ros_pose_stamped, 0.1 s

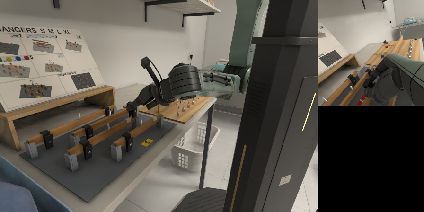R 132 410 124, 46 64 -61, 81 -59 0, 5, tips 20 40 148, 22 73 150, 8 54 76, -13 52 67. Base. Camera -447 530 346, 87 -33 -36, -35 -94 2
pose: {position: {x: 0.1321, y: 0.4104, z: 0.1244}, orientation: {x: -0.800, y: -0.409, z: -0.391, w: 0.199}}
gripper: {position: 0.0045}
thumb: {thumb_x: 0.0199, thumb_y: 0.0397, thumb_z: 0.1485}
index: {index_x: 0.0216, index_y: 0.0729, index_z: 0.1496}
middle: {middle_x: 0.0085, middle_y: 0.0537, middle_z: 0.0756}
ring: {ring_x: -0.0135, ring_y: 0.0518, ring_z: 0.0673}
base: {forward: 0.0000, left: 0.0000, turn_left: 0.000}

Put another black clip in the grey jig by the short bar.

pose: {position: {x: 0.1394, y: 0.4064, z: 0.1253}, orientation: {x: -0.806, y: -0.397, z: -0.394, w: 0.193}}
gripper: {position: 0.0000}
thumb: {thumb_x: 0.0213, thumb_y: 0.0511, thumb_z: 0.1449}
index: {index_x: 0.0232, index_y: 0.0621, index_z: 0.1463}
middle: {middle_x: 0.0084, middle_y: 0.0532, middle_z: 0.0763}
ring: {ring_x: -0.0135, ring_y: 0.0519, ring_z: 0.0674}
base: {forward: 0.0034, left: 0.0000, turn_left: 0.021}
